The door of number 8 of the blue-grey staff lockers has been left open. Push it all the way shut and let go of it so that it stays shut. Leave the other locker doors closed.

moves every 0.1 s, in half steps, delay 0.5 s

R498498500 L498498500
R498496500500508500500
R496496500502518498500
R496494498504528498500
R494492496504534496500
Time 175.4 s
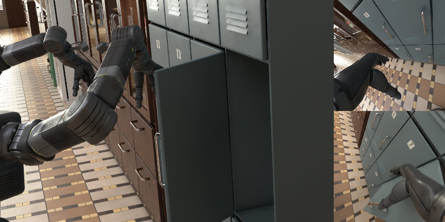C516 R478607645500600500548500588096t515488623i521606624m504606625r487607622l472604602e447592556 L418615730500600500452500412096t515512623i521394624m504394625r487393622l472396602e332587731

R496492494506538496500
R494494492506538494500
R495496490507540492500
R495496488507540490500
R495494486507536490500
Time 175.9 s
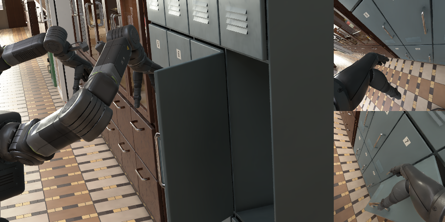C516 R478606645501600502560498580096t515488623i521606624m504606625r487607622l472604602e445589555 L418615730500600500452500412096t515512623i521394624m504394625r487393622l472396602e332587731

R497494484507534488500e480490493
R499496484507532488500e496506494
R501498482505530488500e506514494
R510500475503526488500e501516492
R522500469503522488500
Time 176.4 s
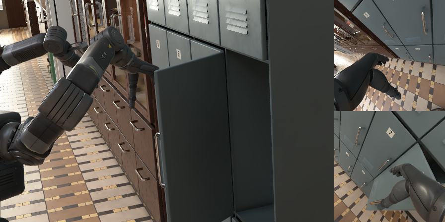C516 R478606643509599506583489555096t515488623i521606624m504606625r487607622l472604602e435582553 L418615730500600500452500412096t515512623i521394624m504394625r487393622l472396602e332587731

R538504460503520488500
R557504450503522486500
R573508449503522482500
R587510452503522478500l497501500
R596512460502518474500
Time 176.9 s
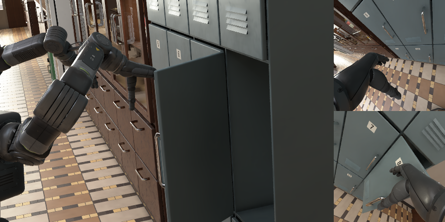C516 R480605637521597507593478531096t515488623i521606624m504606625r487607622l473604602e433582551 L418615730500600500452500412096t515512623i521394624m504394625r487393622l472396602e332588731

R602512468504514472500
R599514478504508472500l500501499
R593514486502506472500r499503499
R584512495502504472500
R574510501500502474500r499503499l500502499
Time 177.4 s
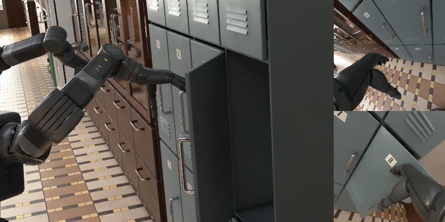C516 R498608626537593505592463513096t515488623i521606624m504606625r488606622l473604603e430587547 L418615730500600500452500412096t515512623i521394624m504394625r487393622l472396602e332588731

R560508504501500478500
R551506507501500482500r500500501
R538504506501502484500
R528504506501502488500i500502499r500499500
R514500505501500492500i500501500
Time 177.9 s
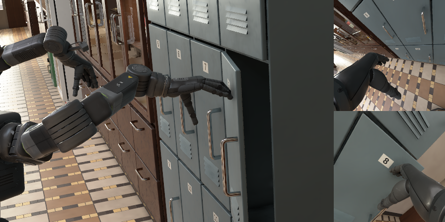C516 R523611621558581504581442506096t515488623i521605624m504606625r488607621l472602604e437593547 L418615730500600500452500412096t515512623i521394624m504394625r487393622l472396602e332588731

hold
hold
Ri501505498
R502502502
R489502491i501506498
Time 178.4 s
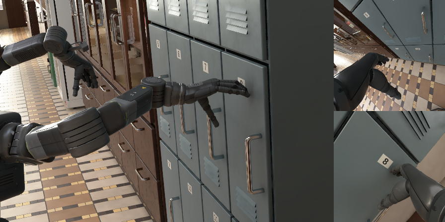C516 R534612623569572505572431505096t515488623i520603625m504606625r487607622l472604602e444598550 L418615730500600500452500412096t515512623i521394624m504394625r487393622l472396602e332588731

R466502476i502506498
R441498460i501502499
R423494449i500499501
R423494449i499498501
R431496454
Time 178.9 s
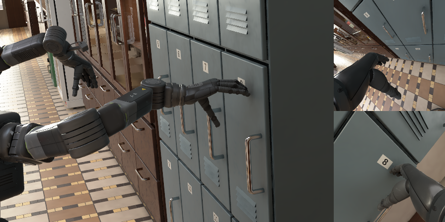C516 R534612622570571505571430505096t515488623i520603625m504606625r487607621l472604602e444599550 L418615730500600500452500412096t515512623i521394624m504394625r487393622l472396602e332588731

R446498463e440516470
R460500472e462534474
R477500485e483532483
hold
hold
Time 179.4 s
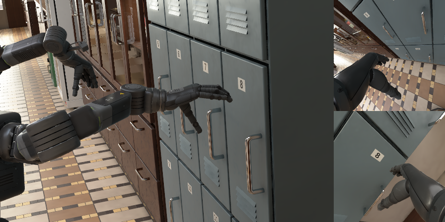C516 R520612612570571505571430505096t515488623i521607624m504606625r487607621l472604602e428596541 L418615730500600500452500412096t515512623i521394624m504394625r487393622l472396602e332588731

R498496502
hold
hold
hold
hold
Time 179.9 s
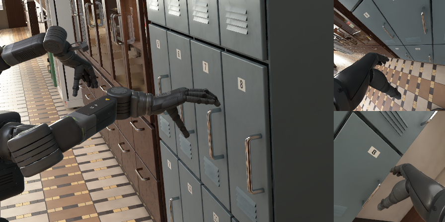C516 R513613606569572505572430505096t515488623i521606624m504606625r487607621l472604602e419601536 L418615730500600500452500412096t515512623i521394624m504394625r487393622l472396602e332587731

hold
hold
hold
hold
hold
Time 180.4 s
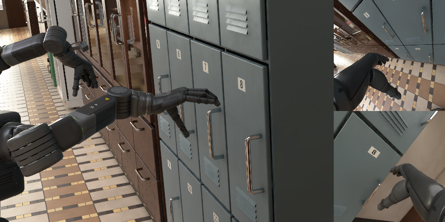C516 R513613606569572505572431505096t515488623i521606624m504606625r487607621l472604602e419601536 L418615730500600500452500412096t515512623i521394624m504394625r487393622l472396602e332587731

hold
hold
hold
hold
hold
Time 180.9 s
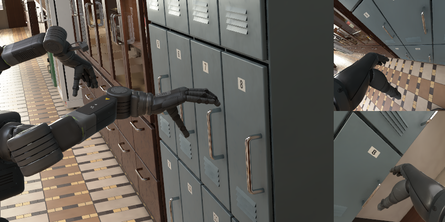C516 R513613606569572505572431505096t515488623i521606624m504606625r487607621l472604602e419601536 L418615730500600500452500412096t515512623i521394624m504394625r487393622l472396602e332587731

done
